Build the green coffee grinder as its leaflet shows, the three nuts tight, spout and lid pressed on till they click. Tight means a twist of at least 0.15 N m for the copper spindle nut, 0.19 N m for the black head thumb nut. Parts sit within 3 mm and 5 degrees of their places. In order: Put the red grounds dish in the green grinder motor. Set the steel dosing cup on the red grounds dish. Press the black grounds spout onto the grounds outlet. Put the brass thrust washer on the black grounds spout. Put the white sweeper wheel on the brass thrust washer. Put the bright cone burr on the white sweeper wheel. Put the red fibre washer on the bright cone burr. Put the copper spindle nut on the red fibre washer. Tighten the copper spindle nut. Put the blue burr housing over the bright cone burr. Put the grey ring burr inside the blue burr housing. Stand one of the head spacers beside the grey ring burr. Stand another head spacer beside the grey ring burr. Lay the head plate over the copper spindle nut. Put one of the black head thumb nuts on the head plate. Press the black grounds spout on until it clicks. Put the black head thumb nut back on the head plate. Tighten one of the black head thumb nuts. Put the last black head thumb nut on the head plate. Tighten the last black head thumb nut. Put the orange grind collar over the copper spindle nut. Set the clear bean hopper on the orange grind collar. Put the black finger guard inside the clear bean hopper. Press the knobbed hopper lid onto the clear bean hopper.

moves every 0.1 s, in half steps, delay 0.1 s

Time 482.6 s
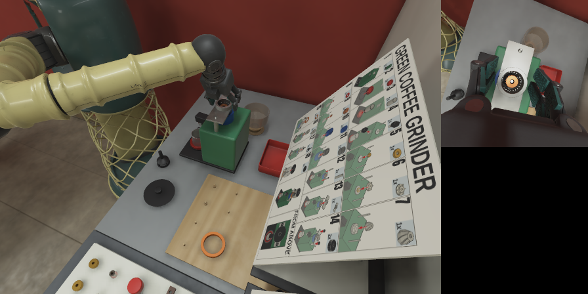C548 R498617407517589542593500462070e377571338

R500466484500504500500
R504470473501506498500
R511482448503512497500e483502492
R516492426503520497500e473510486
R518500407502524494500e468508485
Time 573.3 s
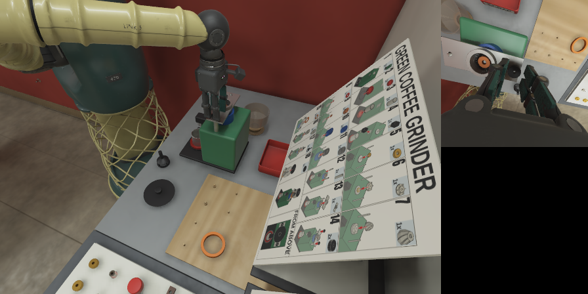C548 R491615390500600500476500403033e379538352

R500502500500402500500e501538480
R499500502500402500500e501540480
R500500500500402500500e504538483
R502500501500400500500e505538484
R500500503500400500500
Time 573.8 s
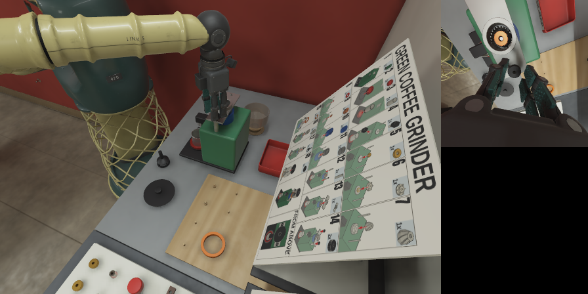C548 R491615390500600500564500423033e379548347

R499502502500402500500e503532487
R500500500500402500500e503534487
R500500500498402499500e504536488
R500500500498402499500
R500500500500400500500e503528493
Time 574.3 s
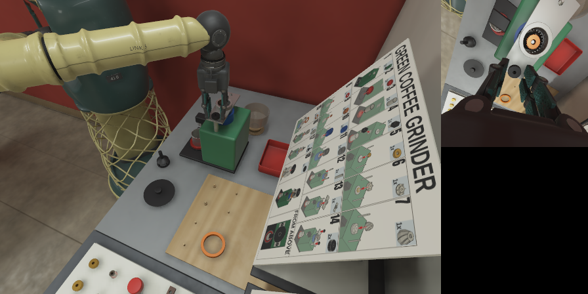C548 R491615390500600500600500506033e380557344

R500500500500402500500e506530492
R500502500500402500500e506530492
R500500500500400500500e505526494
R499500502500402500500e508526496
R500508500498418499500
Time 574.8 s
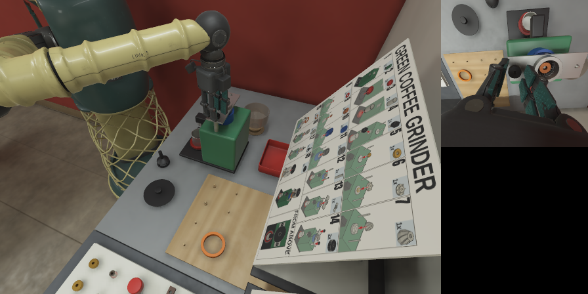C548 R491615390500600500554500584033e381565342

R502520501500444500500e504524495
R500520500500468500500e505522497
R500510500
hold
R499500502500500500467
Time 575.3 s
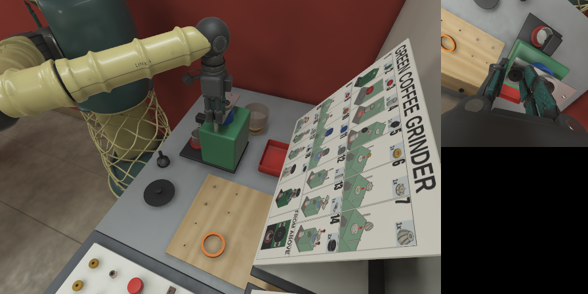C548 R491618390500600500519500598033e382568341

hold
hold
hold
hold
R500500500499528502500
